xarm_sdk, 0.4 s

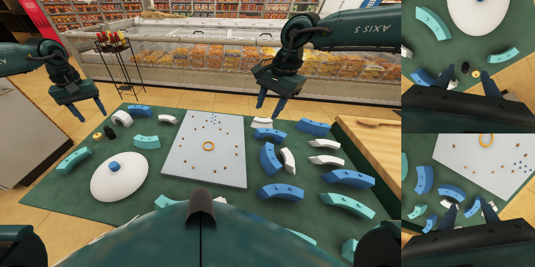R 477 -221 220, -1 0 -100, 85 53 -1, 54. L 507 402 172, -1 0 -100, -51 86 0, 62. Base. Head 0 46. Camera 110 0 483, 70 0 -72, 0 -100 0
right.set_servo_cartesian([476.8, -220.6, 220.4, -179.4, -0.1, 121.8])
right.set_gripper_position(416)
left.set_servo_cartesian([506.9, 401.6, 172.1, 179.8, -0.5, -149.5])
left.set_gripper_position(481)
base.move(0.0, 0.0, 0.0)
head.move(0.0, 45.8)

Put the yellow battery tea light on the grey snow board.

right.set_servo_cartesian([513.0, -280.1, 150.3, -179.7, 0.4, 93.2])
left.set_servo_cartesian([535.1, 471.1, 110.3, 179.7, -0.1, -135.0])
